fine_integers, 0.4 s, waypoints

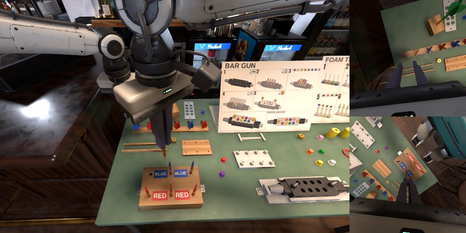R 356 32 1076, 0 0 -100, -70 72 0, 6. L 549 168 983, 11 0 -99, -3 -100 0, 36. Base. Camera 152 2 1351, 72 1 -69, 2 -100 0
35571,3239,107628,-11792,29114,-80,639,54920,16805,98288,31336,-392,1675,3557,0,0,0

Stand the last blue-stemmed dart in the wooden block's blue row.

35336,7927,104242,-17465,26118,5,0,57719,17988,94493,31420,751,59,3557,-4,-2,-1
